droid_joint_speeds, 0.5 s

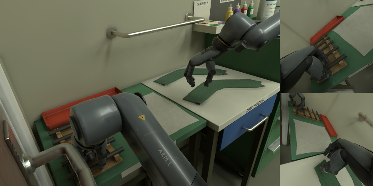R joints 50 79 -76 140 34 -50 58, 454 -112 102, 0 -2 -100, 84 54 -1, 31, tips 17 23 123, 26 71 124, 6 71 125, -15 71 121. L joints -9 25 2 123 26 -75 2, 483 329 34, -1 0 -100, -99 15 1, 25, tips 17 -26 123, 25 -67 125, 6 -68 125, -14 -68 121. Torso joints 626. Camera 125 480 425, 66 -58 -48, -69 -72 -7

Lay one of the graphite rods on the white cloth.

[0.00, 0.00, 0.00, 0.00, 0.00, 0.00, 0.00, 0.67, 0.000, 0.000, 0.000, 0.000, 0.000, 0.000, 0.000, 0.000, 0.000, 0.000, 0.000, 0.000, 0.00, 0.00, 0.00, -0.01, 0.00, 0.01, 0.00, 0.85, 0.000, -0.010, -0.001, -0.001, 0.012, 0.000, 0.000, 0.012, 0.000, 0.001, 0.012, 0.000, 0.000]
